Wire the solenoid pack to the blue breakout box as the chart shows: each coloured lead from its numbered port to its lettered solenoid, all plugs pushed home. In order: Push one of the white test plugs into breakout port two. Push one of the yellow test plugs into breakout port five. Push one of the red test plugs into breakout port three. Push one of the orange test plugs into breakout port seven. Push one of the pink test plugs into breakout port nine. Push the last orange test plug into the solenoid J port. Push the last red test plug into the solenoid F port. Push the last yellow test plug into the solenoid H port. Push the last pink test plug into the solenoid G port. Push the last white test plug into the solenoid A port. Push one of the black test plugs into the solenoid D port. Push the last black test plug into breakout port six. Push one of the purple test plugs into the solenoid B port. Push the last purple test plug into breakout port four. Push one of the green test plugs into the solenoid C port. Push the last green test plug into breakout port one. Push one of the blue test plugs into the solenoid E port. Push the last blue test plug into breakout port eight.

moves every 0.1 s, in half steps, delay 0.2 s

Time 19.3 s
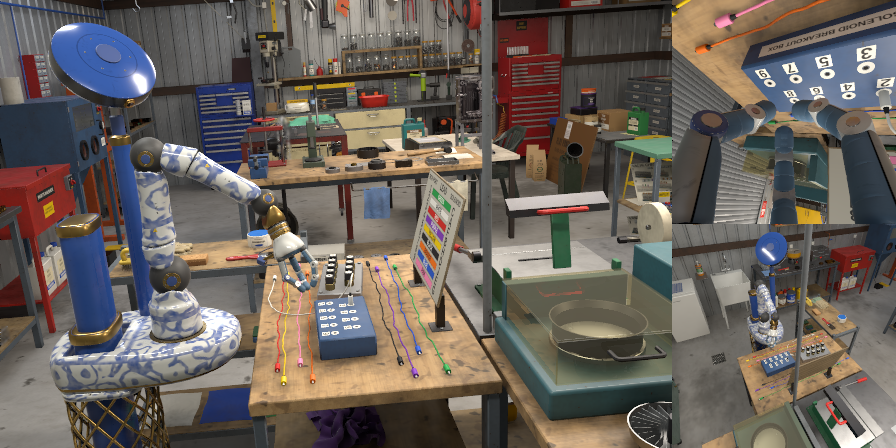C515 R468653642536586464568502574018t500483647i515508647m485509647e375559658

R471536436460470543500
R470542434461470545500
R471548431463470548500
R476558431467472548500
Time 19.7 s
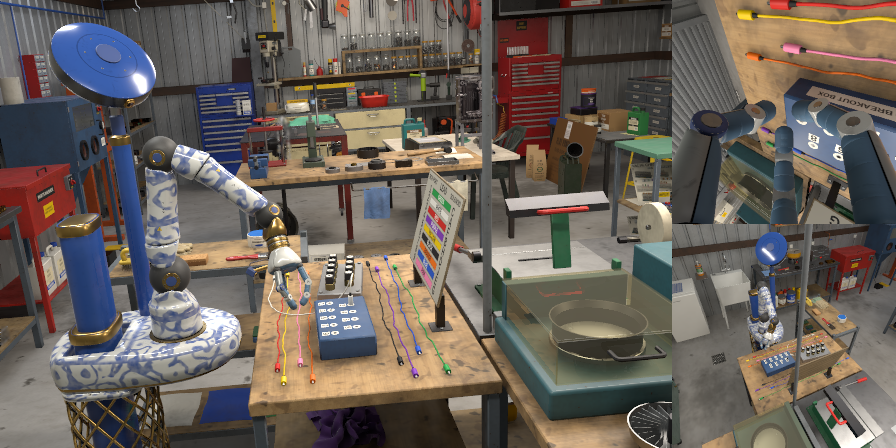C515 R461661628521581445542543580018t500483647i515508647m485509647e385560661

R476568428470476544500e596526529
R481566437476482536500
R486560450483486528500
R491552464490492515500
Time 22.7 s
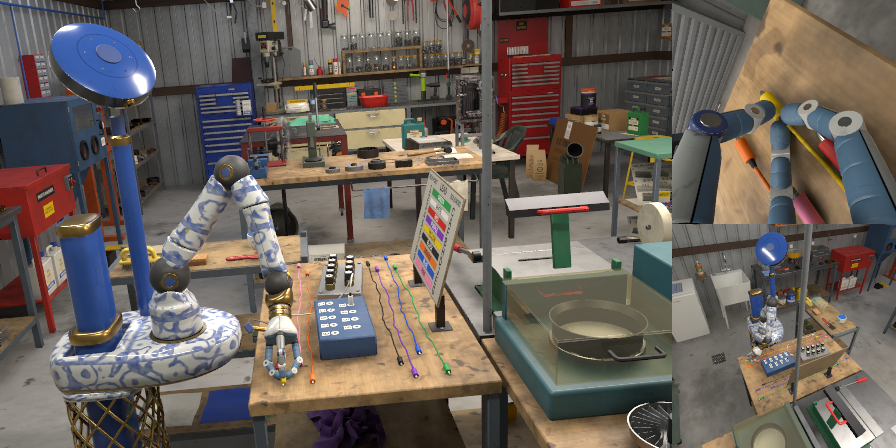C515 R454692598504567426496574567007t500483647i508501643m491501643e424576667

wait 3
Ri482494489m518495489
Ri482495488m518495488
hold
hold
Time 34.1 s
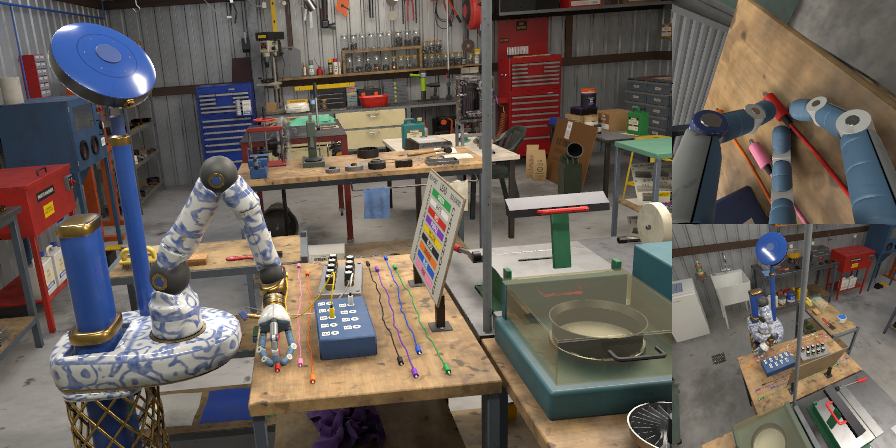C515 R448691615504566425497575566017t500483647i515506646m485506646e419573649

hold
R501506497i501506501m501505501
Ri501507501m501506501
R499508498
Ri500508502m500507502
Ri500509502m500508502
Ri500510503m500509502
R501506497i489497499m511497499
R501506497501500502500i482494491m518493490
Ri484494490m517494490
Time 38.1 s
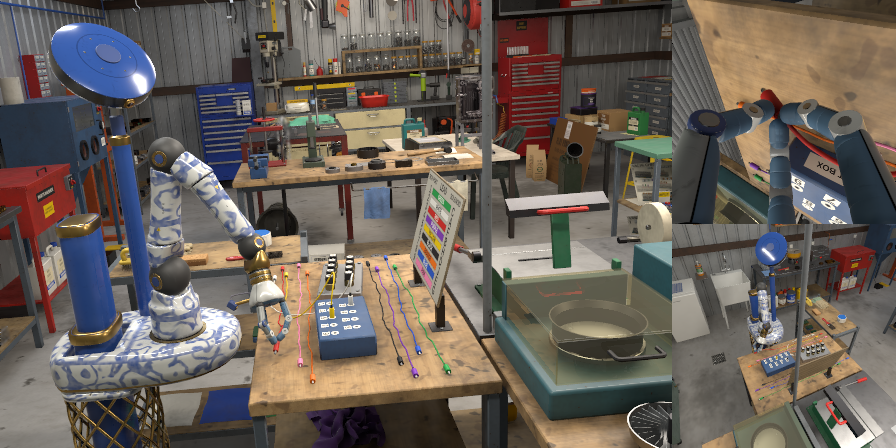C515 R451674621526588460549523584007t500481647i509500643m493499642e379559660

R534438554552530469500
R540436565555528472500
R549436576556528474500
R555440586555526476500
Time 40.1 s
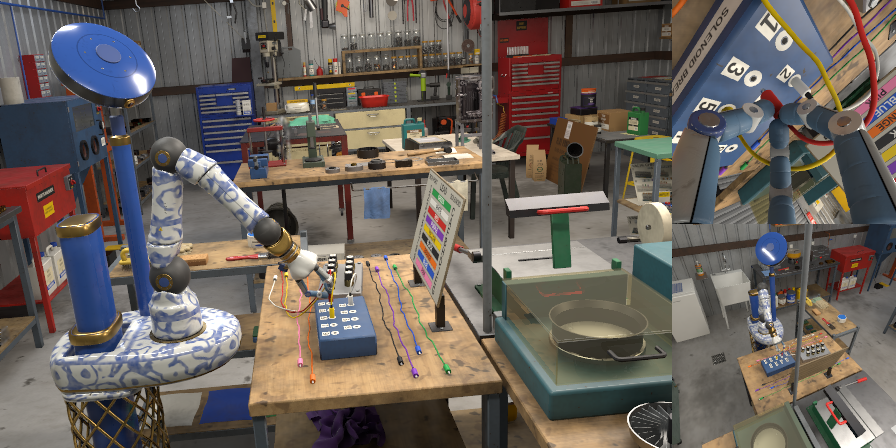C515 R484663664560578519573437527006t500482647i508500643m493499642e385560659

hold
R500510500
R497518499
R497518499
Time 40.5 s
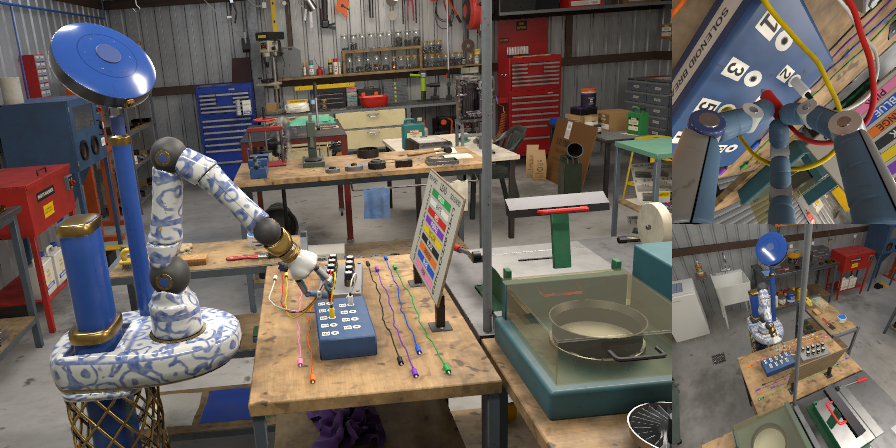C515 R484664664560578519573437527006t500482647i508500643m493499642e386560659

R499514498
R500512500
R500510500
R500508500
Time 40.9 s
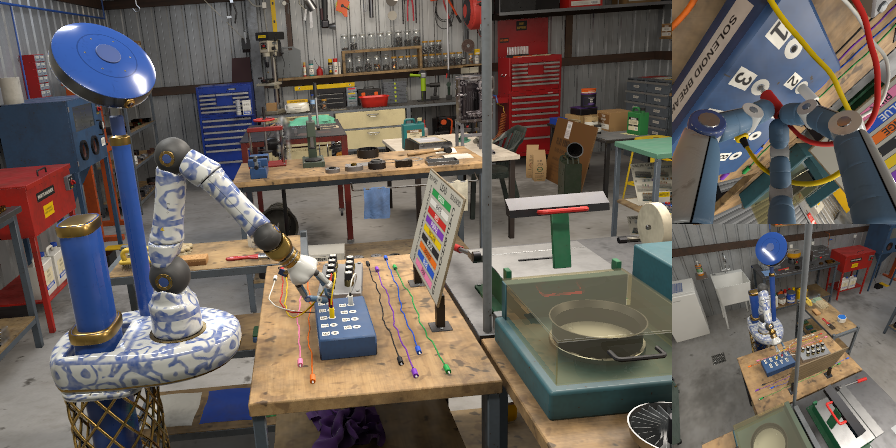C515 R484668664560578519573437527006t500482647i508500643m493499642e389561659

R500508500
R500508500
hold
R500504500501500502500
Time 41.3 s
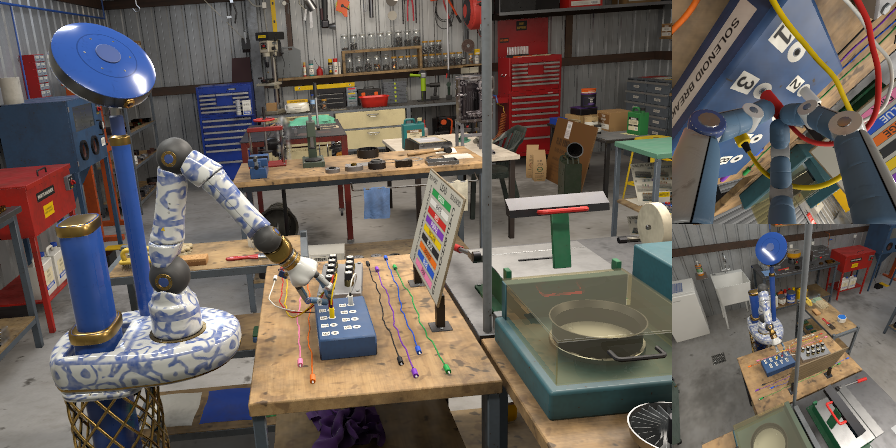C515 R483669664560577519573437527006t500482647i508500643m493500642e390561659

hold
hold
R502510499
R501516497
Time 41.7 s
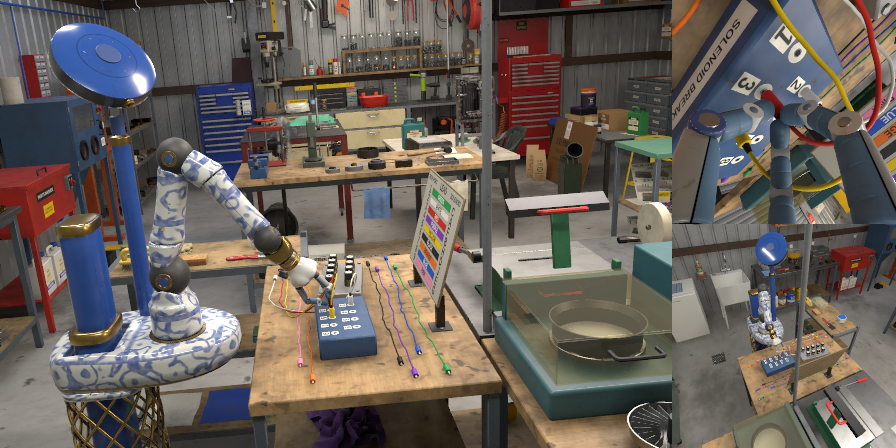C515 R483669664560578519573437527006t500482647i508500643m493500642e390561659

R499520498
R499522498
R499520498
R502524499
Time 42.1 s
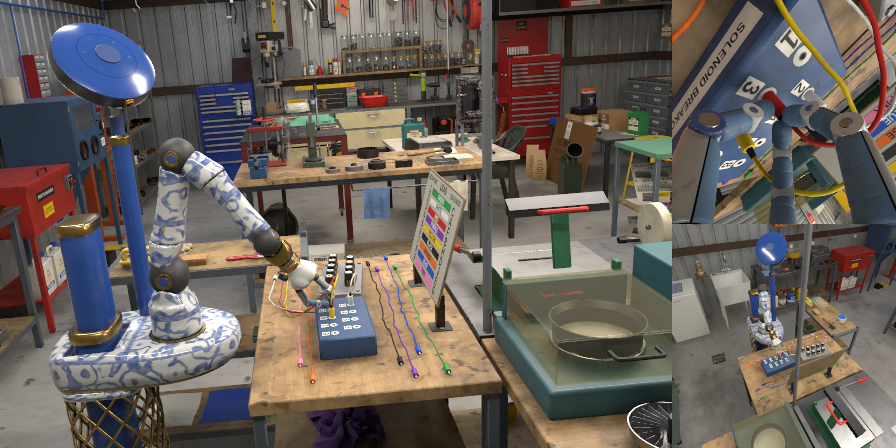C515 R483671663561577519572437527007t500482647i508503643m493503643e391561658

hold
R504520500499500503500i486493492m514494492
R505520502
hold
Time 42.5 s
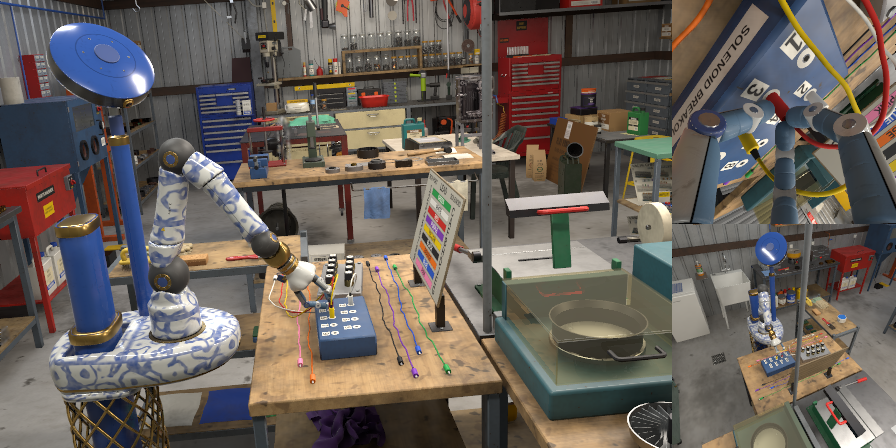C515 R482671663561577519572436527009t500482647i508506643m493505643e392561658

hold
R508506502t500498500i507502503m493503503
R512494505i513505504m486506505
R509492504t500498500i515506504m484508505
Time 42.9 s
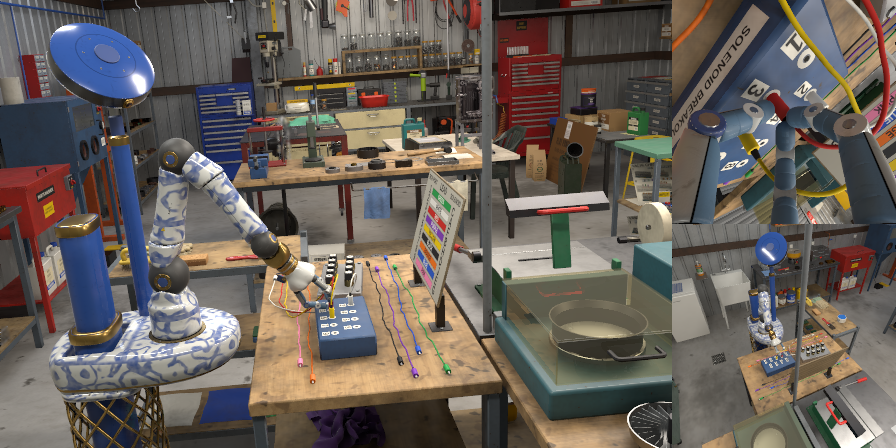C515 R482671663561577519572436527009t500482647i508506643m492505643e391561658

R501490502i510505503
R486474496i502501501m496502501
R476454490498500501500i497499500
R464434484494496501500m502499500
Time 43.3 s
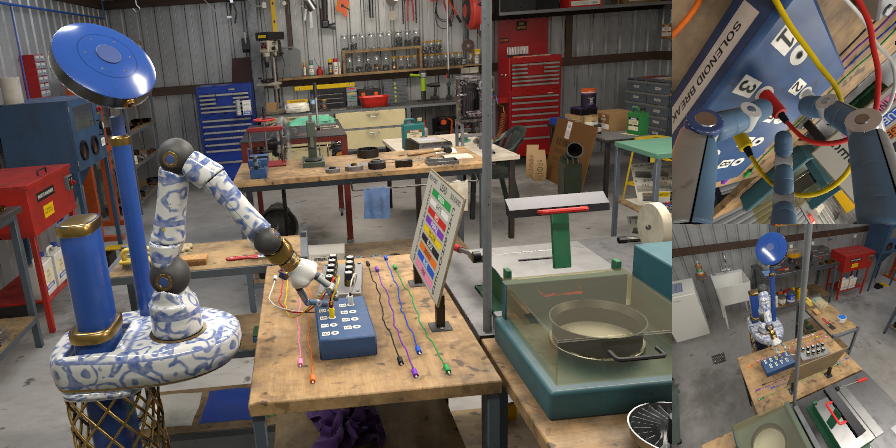C515 R483668663560577519573437527030t500480647i521512648m478512648e388561659

R458426478487492501500i498499499m503499499
R455434461469482501500m503499499
R459448447452474504500
R469470444444470506500
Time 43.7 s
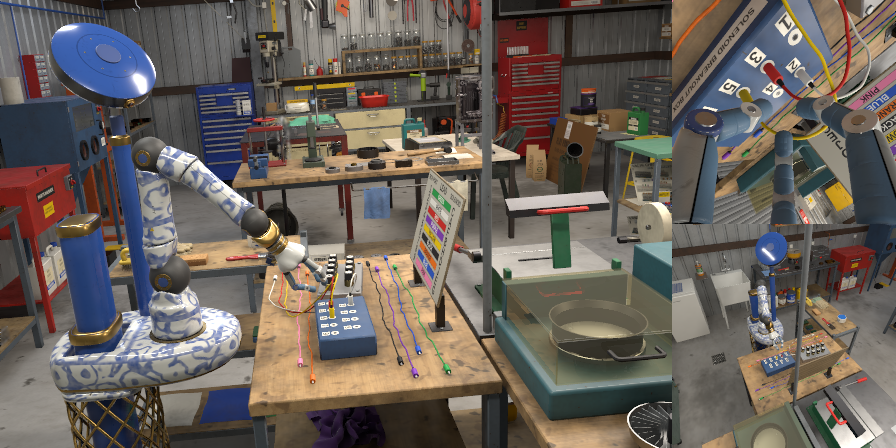C515 R474653658559579514570441540026t500480647i518510647m481511647e369559661

R480490447442466507500
R487502448441464510500
R488510449443466513500
R492516452444466515500
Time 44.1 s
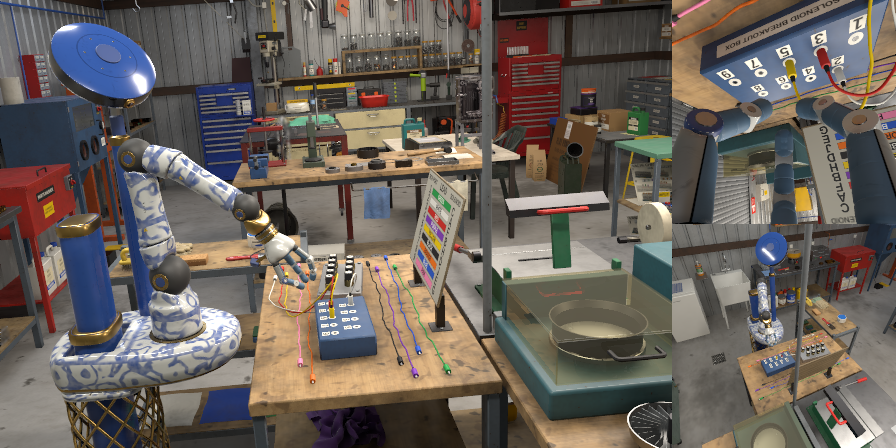C515 R468649646555584494557468576026t500480647i518510647m481511647e363560665

R494520451445466517500
R494524451444466519500
R495526450445466521500
R495530450447466525500
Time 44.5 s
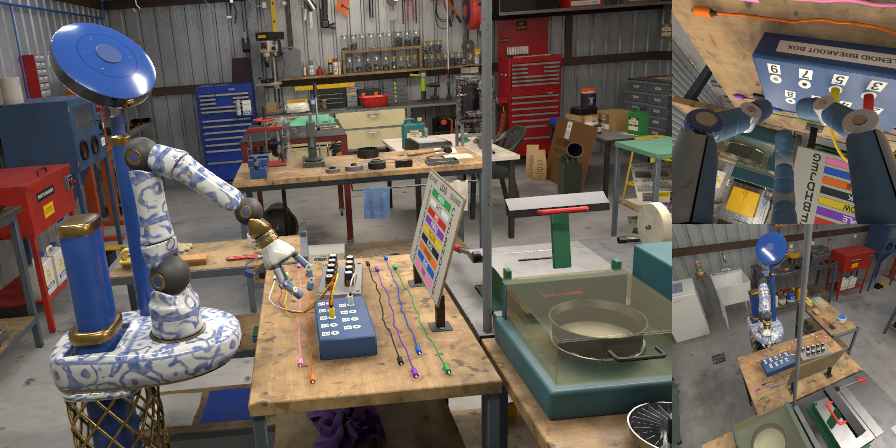C515 R467653636549584476539503592026t500480647i518510647m481511647e366560666

R496536447447466529500
R498540446447466529500
R501546444450468530500
R505554443451470532500
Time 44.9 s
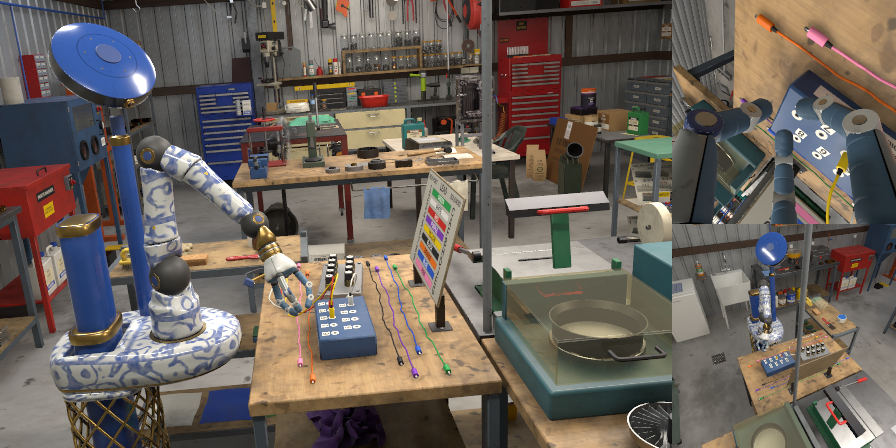C515 R465662623542578454505549587026t500480647i518510647m481511647e378559663

R509560442453472531500e595522416
R513564449463478525500e594532414
R513564457474484519500e585538423
R509554467483490511500e568536442
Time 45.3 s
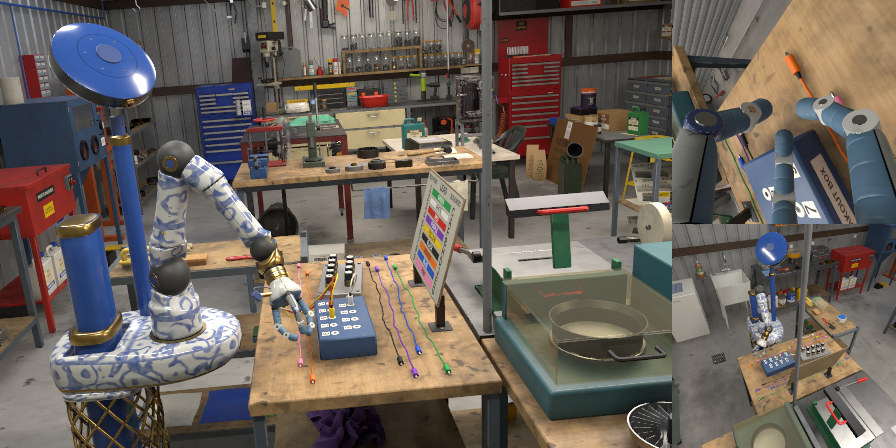C515 R467674610536570438476571566026t500480647i518510647m481511647e397564647

R507540480
R503524489496498502500
hold
R500500500500500500500
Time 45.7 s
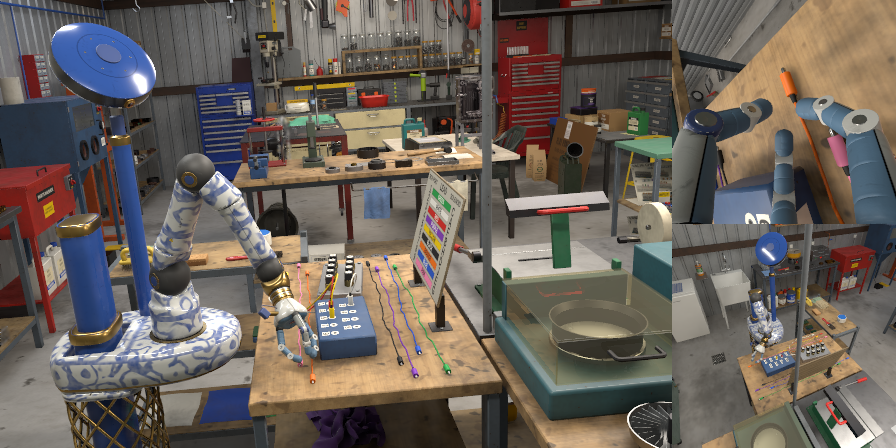C515 R468683605535567434468574559026t500480647i518510647m481511647e407570637

hold
R500500500
R503504494
R506508485
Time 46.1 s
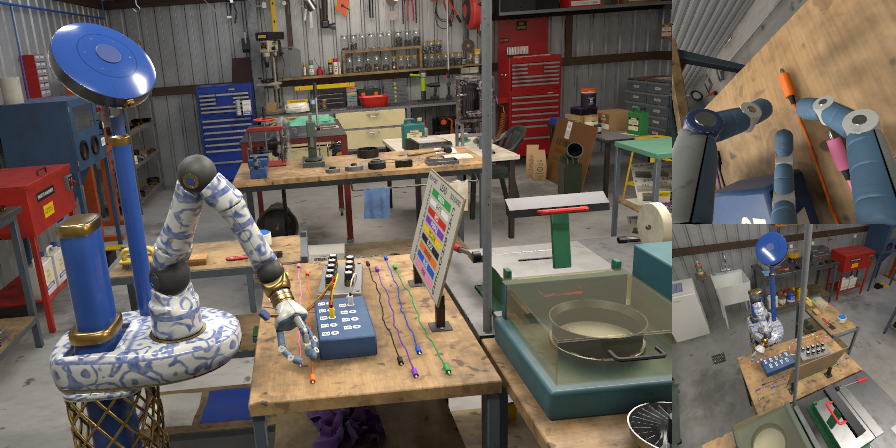C515 R468683605535567434468574559026t500480647i518510647m481511647e407570637

R506512478
R506516478
R507518480
R506518483
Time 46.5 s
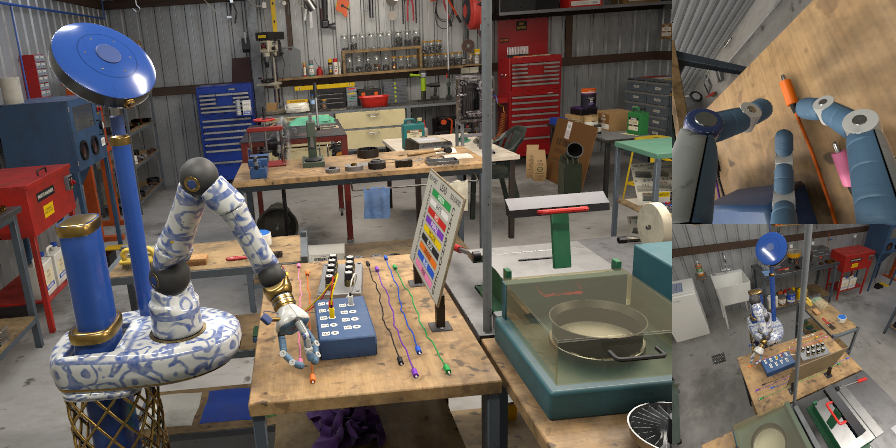C515 R469686600535567434468574559026t500480647i518510647m481511647e410572634

R503514489
R502512495
hold
R500502500
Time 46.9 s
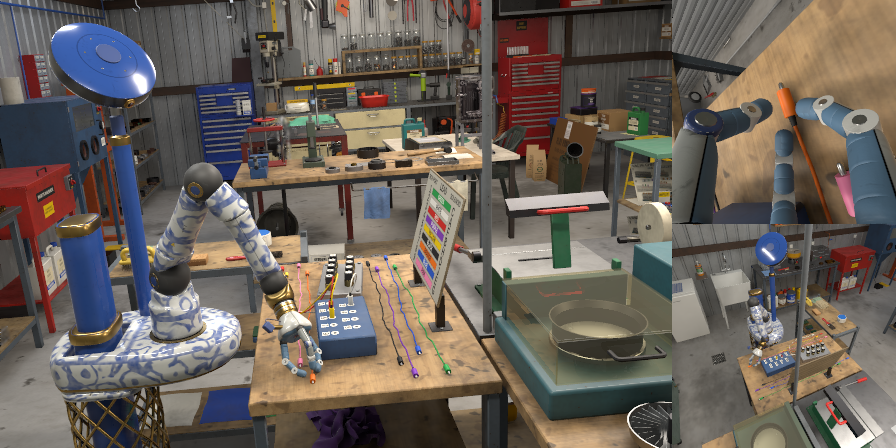C515 R470689598535567434468574559026t500480647i518510647m481511647e412574631

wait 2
Rt500503500i497499500m503498500
Rt500504498i495498498m505497498
R500502500t500513494i483491491m517490491
Rt500502499i498499499m503498499
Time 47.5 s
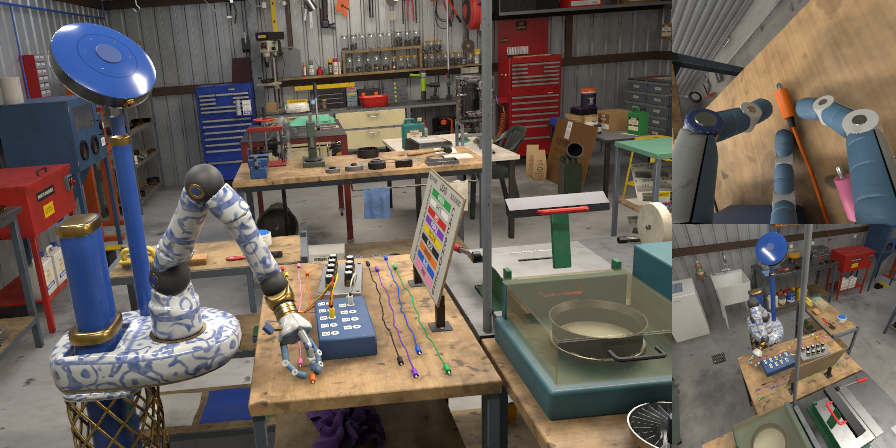C515 R470690598535567434468574559023t500481647i517510647m483510647e412575631

R500500500t500509496i489493494m511493494
Rt500494504i507504505m493504505
Rt500501500i497498499m503499499
Rt500494503i507505504m493505504
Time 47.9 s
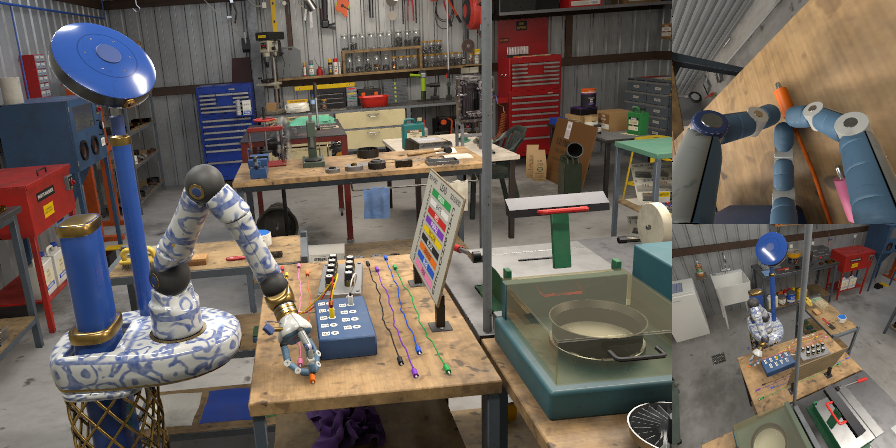C515 R470690598535567434468574559006t500488644i509505643m491505643e413575631

R500502500i505503503
R500506500t500496502
R500508500
R500508500
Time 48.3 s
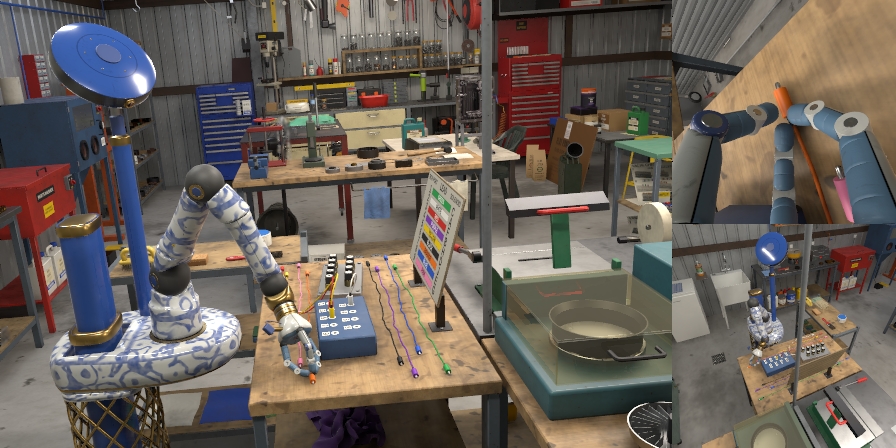C515 R470690598535567434468574559013t500485646i512507645m488507645e413575631

Rm499501501
R502506499
Ri501504501m498503502
Ri501505501m498504502
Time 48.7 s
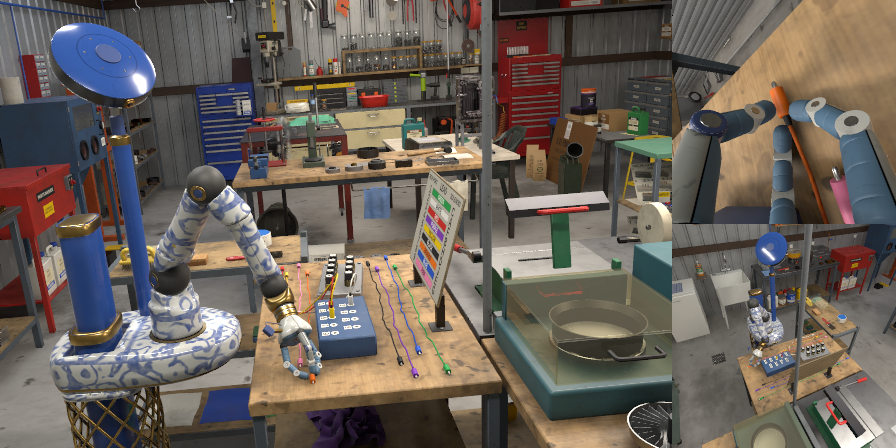C515 R470691598535567434468574559015t500483647i514505646m487506645e414576630

Rm497505502
Ri490497498m511496497
Ri482492489m517492490
Ri483493490
Ri488496492m512496492
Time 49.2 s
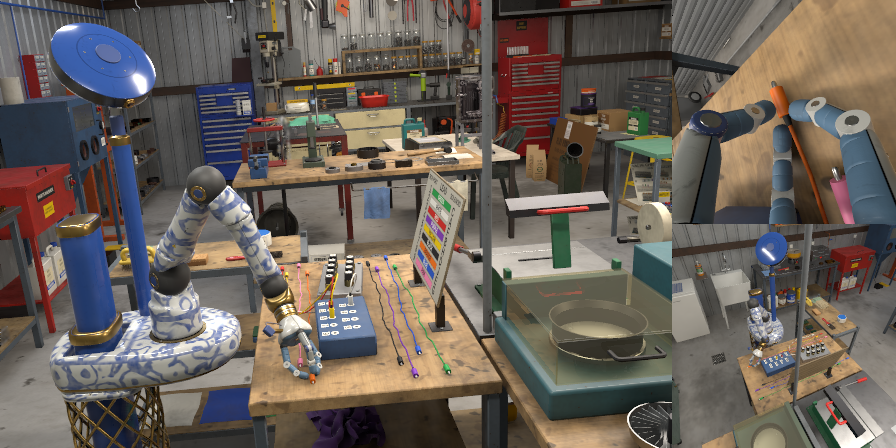C515 R470692598535567434468574559011t500483647i511504645m490505645e414576630

Ri490501495m511500495
Ri490501496m510501496
hold
hold
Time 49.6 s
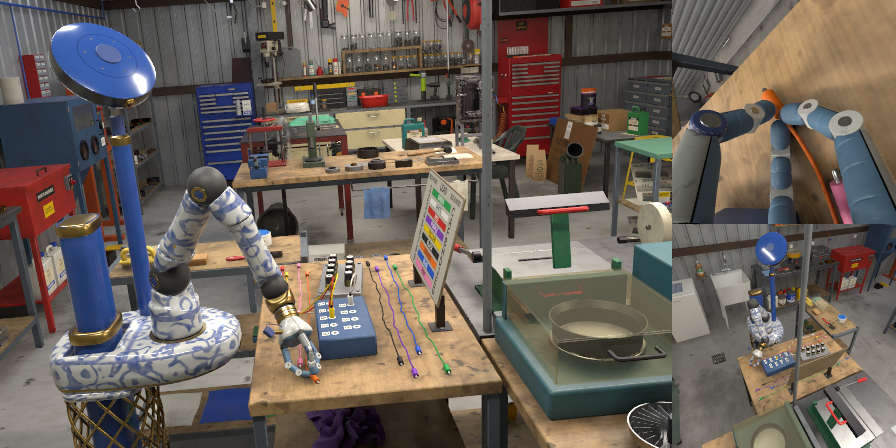C515 R471692598535567434468574559007t500483647i509501643m492501642e414576629

hold
hold
Ri482494488m517493488
hold
Rm517494488
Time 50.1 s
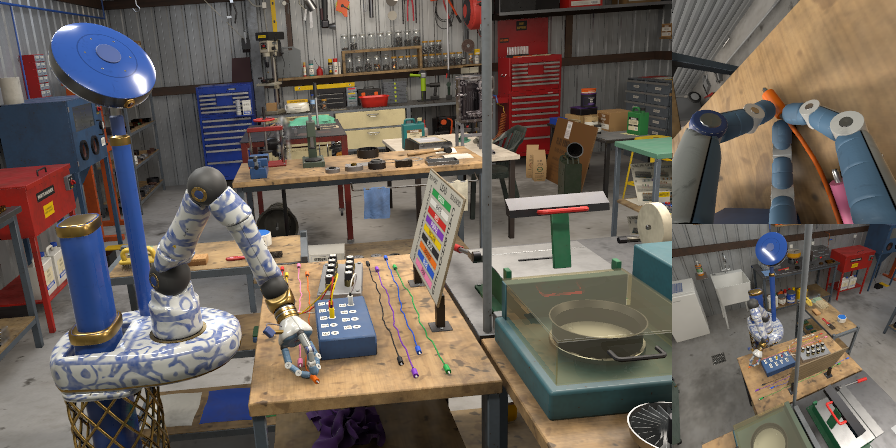C515 R471692598535567434468574559007t500483647i509502644m493502643e414576629

Ri483497490m516497490
Ri483498491
Ri483499491m515498491
hold
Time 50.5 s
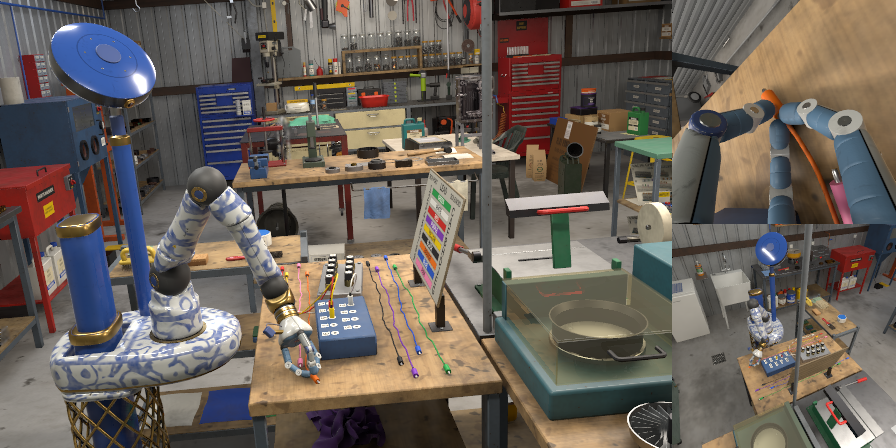C515 R471692598535567434468574559006t500482647i509499643m493499642e414576630

hold
hold
R498490501511506491500
R497478499523514483500
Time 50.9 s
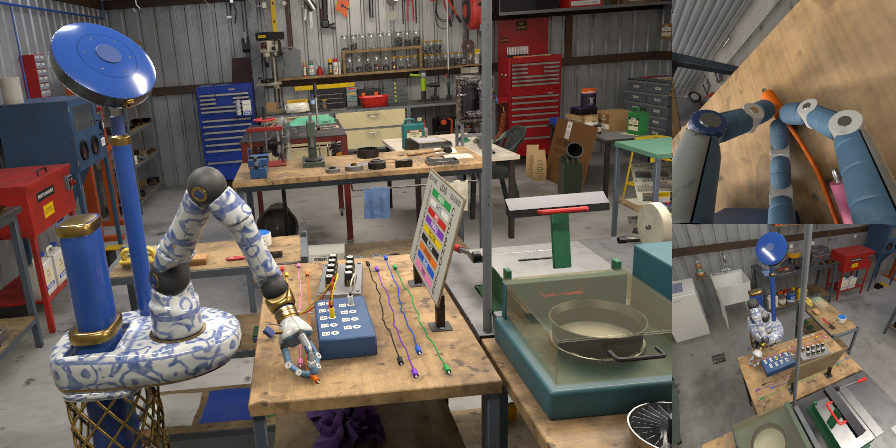C515 R471692598535567434468574559006t500482647i509500643m493499642e414576630

R497468499530520476500
R498464501537524473500
R498458505545528470500
R499452510548532471500
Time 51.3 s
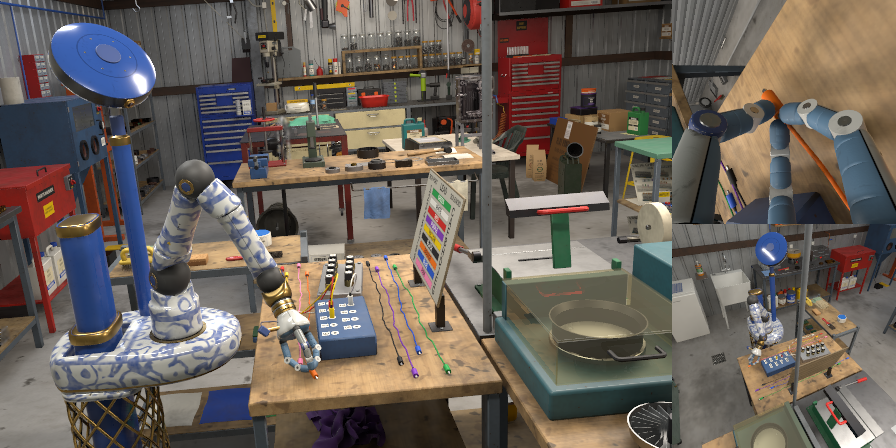C515 R471686598538574445490563577006t500482647i509500643m493499642e404570633

R499450514549534473500
R500452516548534476500e450478537
R502456517545530478500e452486517
R503462519540526482500e454492500
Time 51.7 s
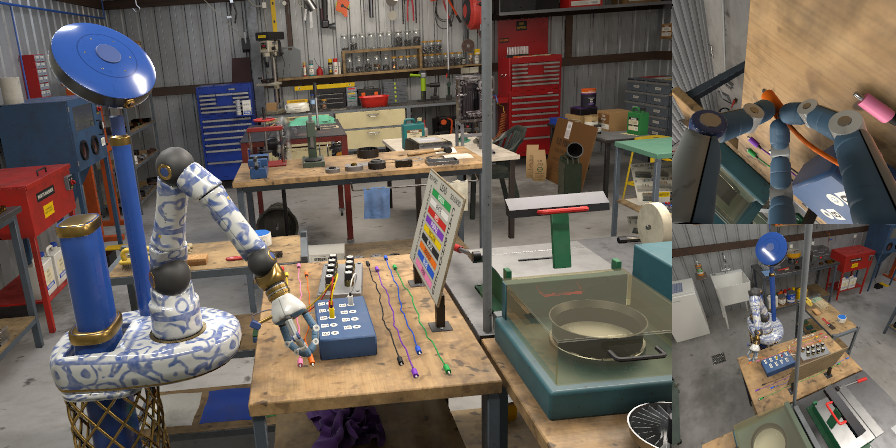C515 R470677601542581460519535592006t500482647i509500643m493499642e394564640

R503464521538526486500e456496490
R503460530542530486500
R507452542551534485500
R510444552559536486500
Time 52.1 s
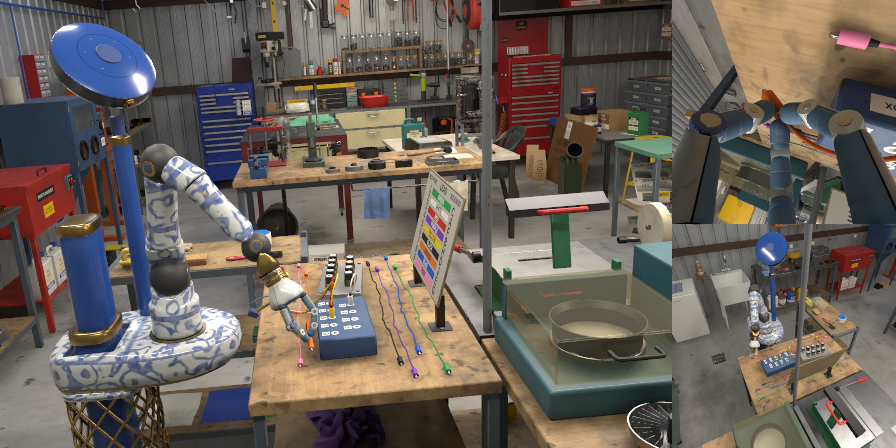C515 R471666607548585478545498589006t500482647i509500643m493500642e381562642

R512438559559538488500
R518438570559538490500
R523444579558536493500
R537468583557534496500
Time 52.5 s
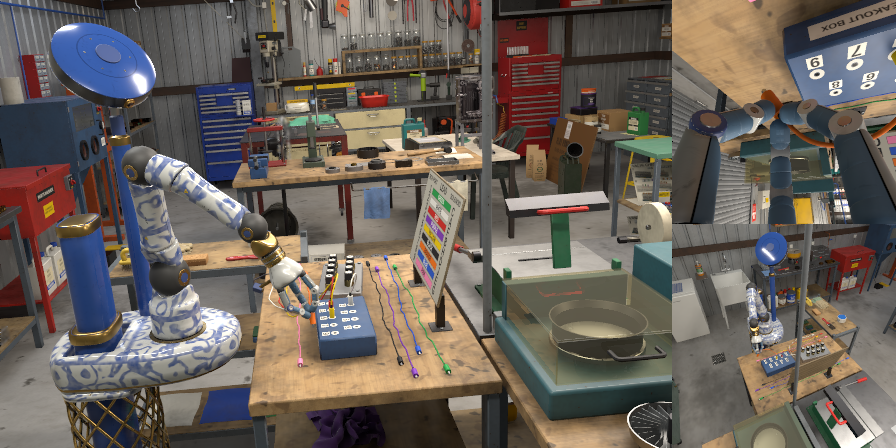C515 R475653621553585499566459563006t500482647i509500643m493500642e371562639

R550498582552530499500
R546534562536518499500
R529560532518508499500
R514562513
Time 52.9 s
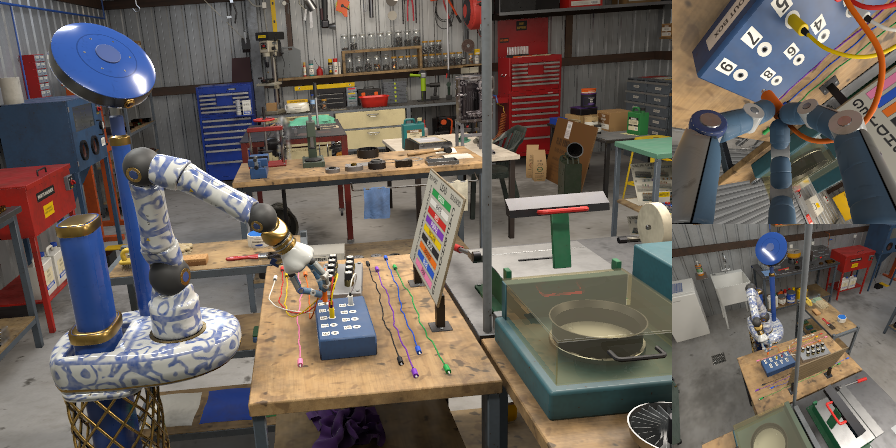C515 R484652637556581516576442530006t500482647i509500643m493500642e377563635

R507552508
R500532504
R498512501
hold
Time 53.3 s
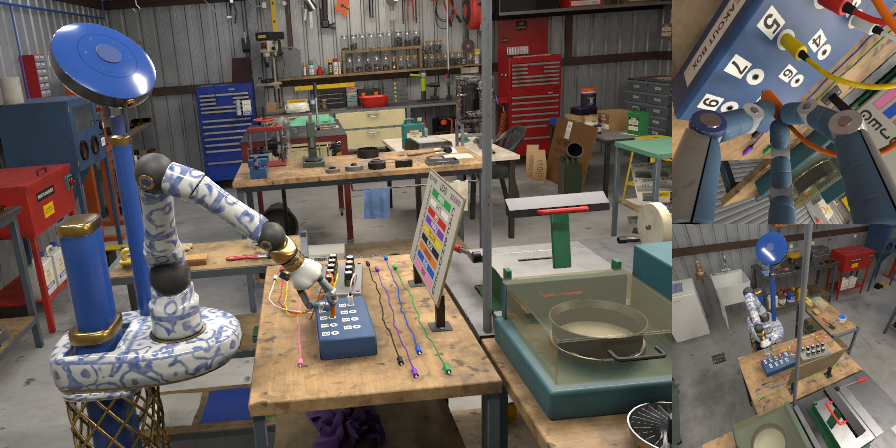C515 R486663639556581518576441527006t500482647i509500643m493500642e384566629

hold
hold
hold
hold
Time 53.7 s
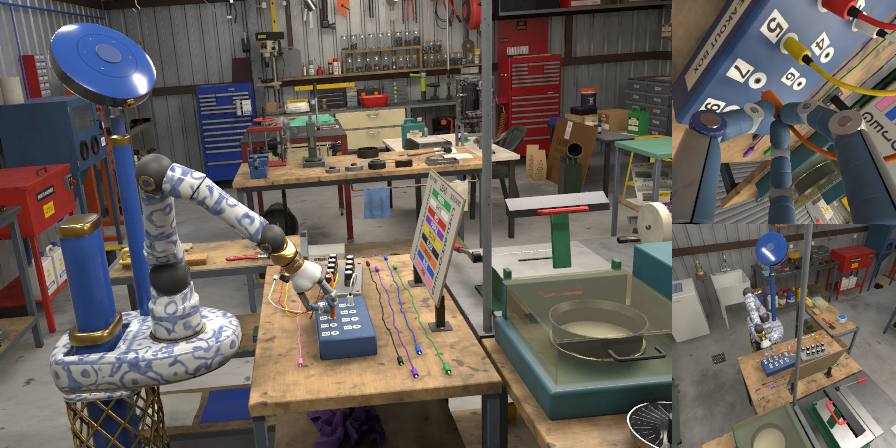C515 R486663639556581518576441527006t500482647i509500643m493500642e384566629

R500506500504500498500
R500512500
R500514500504500500500
R499512503
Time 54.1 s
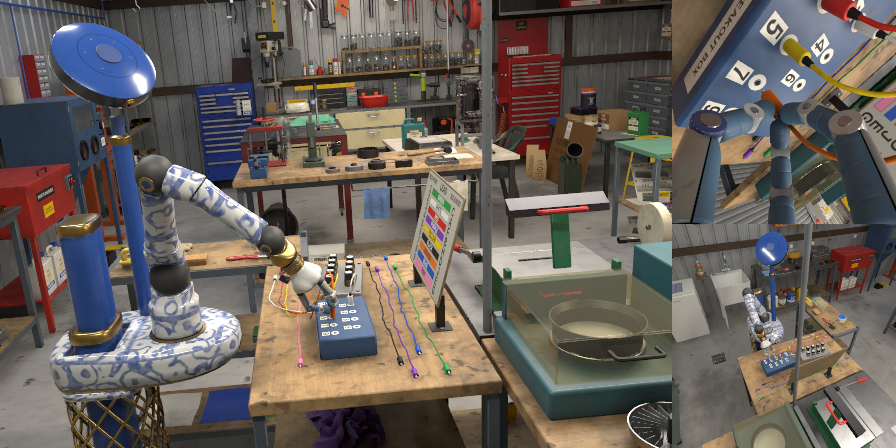C515 R486665639556580519576440526006t500482647i509500643m493500642e384567627

R500510500500500500500
R500508500
R500508500
R498508501
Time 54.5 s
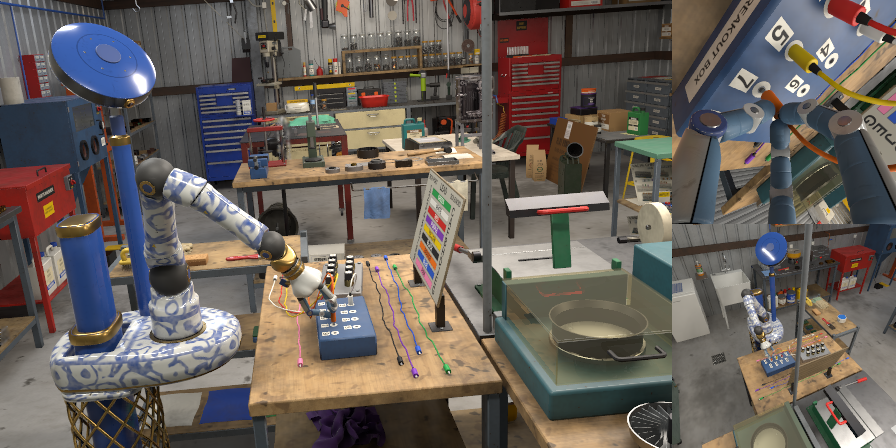C515 R486667639556580520576440526006t500482647i508500642m493500641e385568625

R498506501
hold
Rm515496490
hold
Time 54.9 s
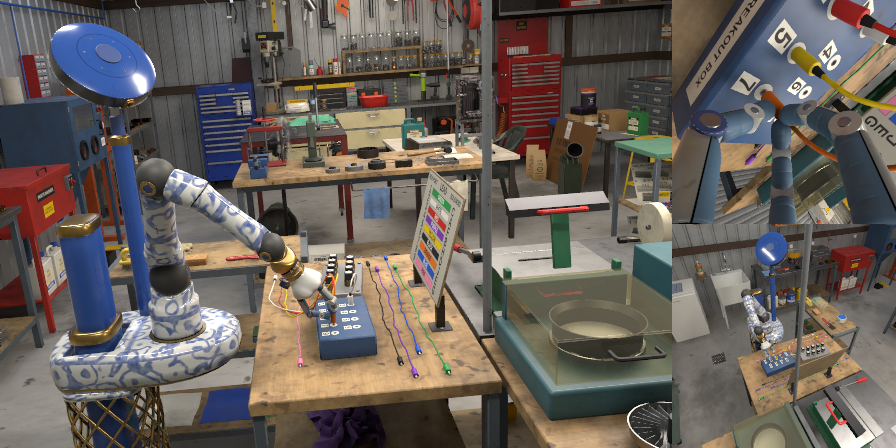C515 R486668639556580520576440526005t500482647i508500642m493501642e385568624

hold
hold
hold
hold
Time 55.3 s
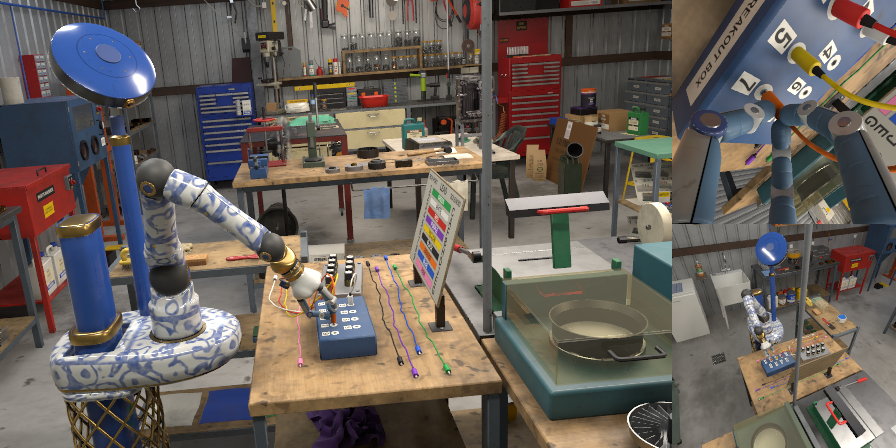C515 R486668639556580520576440526005t500482647i508500642m493501642e385568624

hold
hold
hold
hold
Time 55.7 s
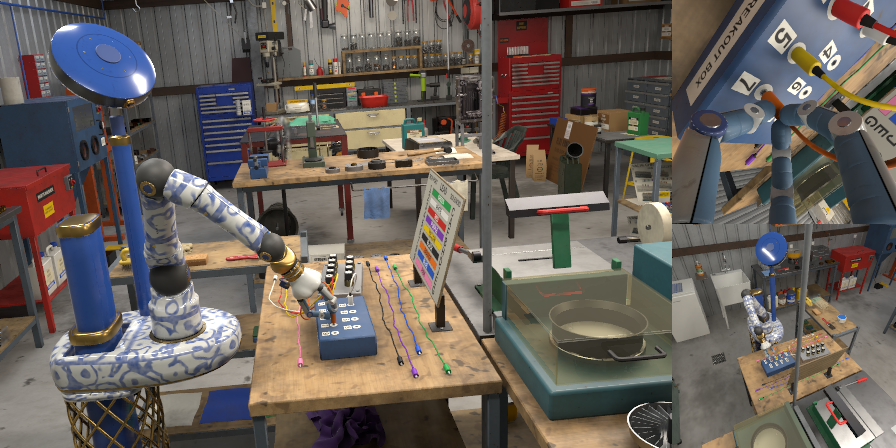C515 R486668639556580520576440526005t500482647i508500642m493501642e385568624

hold
hold
hold
hold
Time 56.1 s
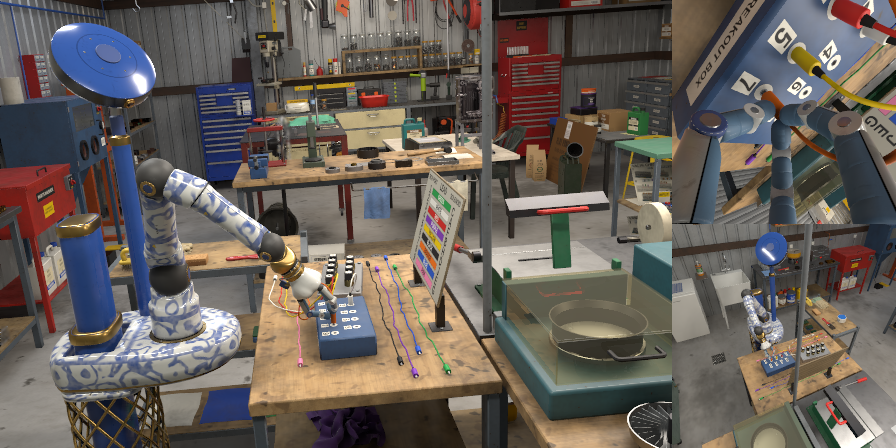C515 R486668639556580520576440526005t500482647i508500642m493501642e385568624

hold
R497510499
R496514497
R496518497
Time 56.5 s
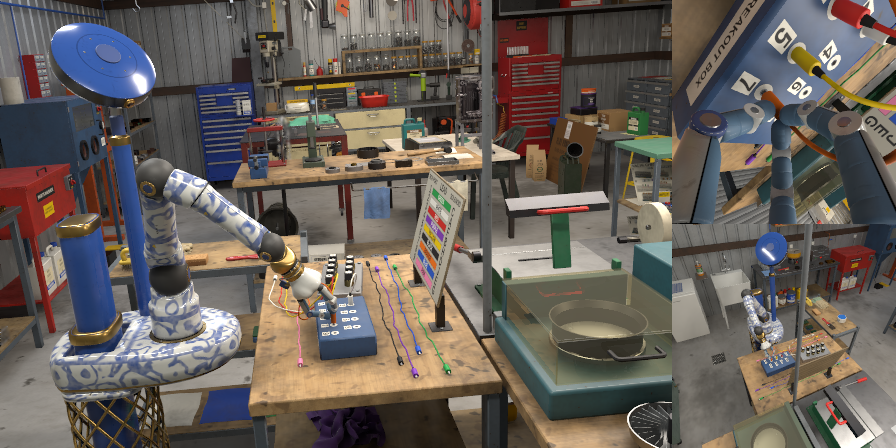C515 R486668639557580520576440526005t500482647i508501642m493501642e385568624

R496520497
R499522498
R499520498
R500520500
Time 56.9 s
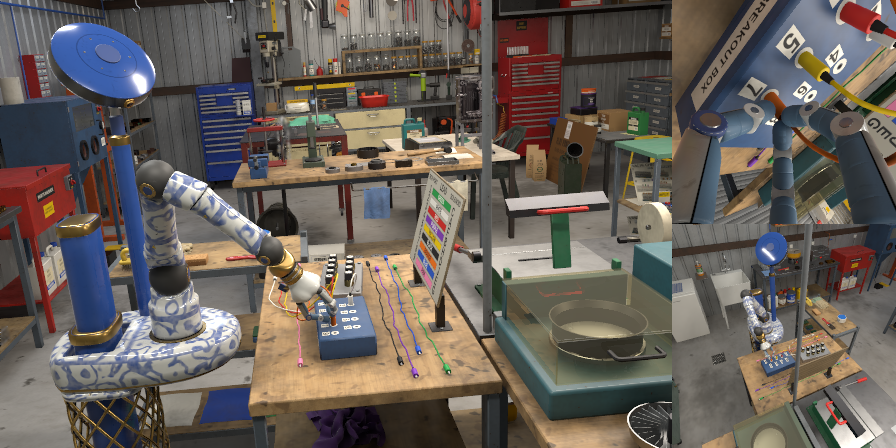C515 R485670638557580520575440526006t500482647i508503642m493503642e386569623

Ri486495493
hold
hold
R508504502t500499500i510505505m490505505
R512492505i511506506m488506506
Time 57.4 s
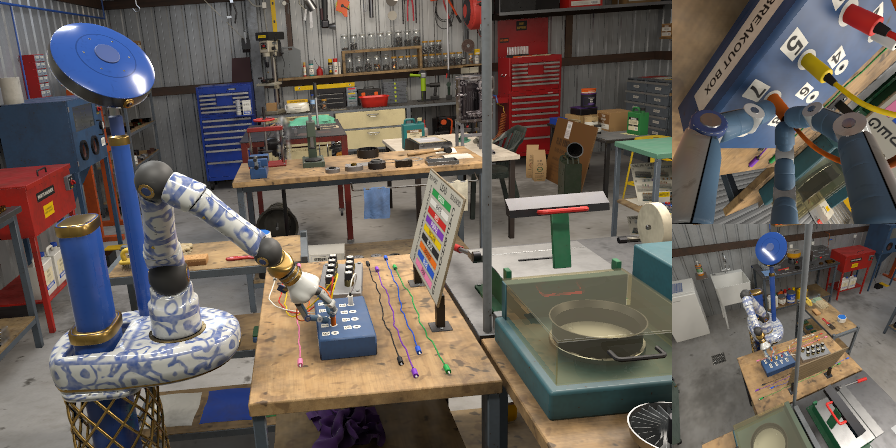C515 R484671638557579520575439526008t500483647i508505642m493505642e386569622

R511490503i513508506m486508507
R501490502i507504503m493504503
R488472495i500500499m500500499
R476450490498498501500i497499499m503498499
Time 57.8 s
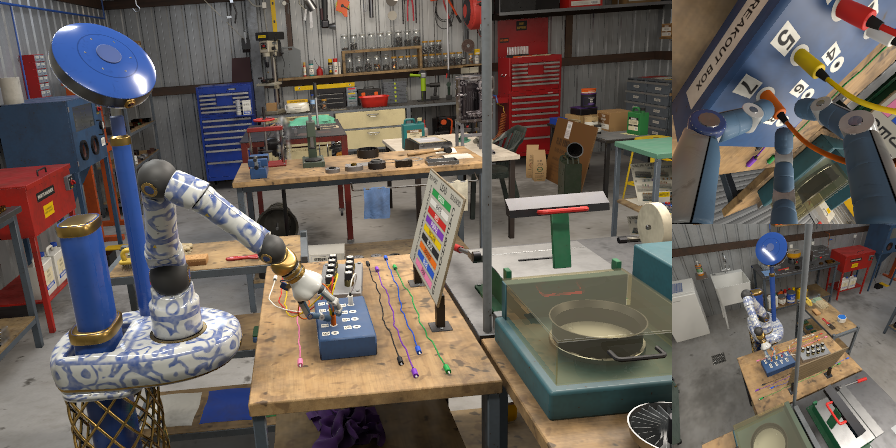C515 R486669639556580520576440526025t500481647i518510648m481511648e386569624

R464430488493496499500m503498499
R455422488484490500500
R450434489466480505500
R452454492450470509500
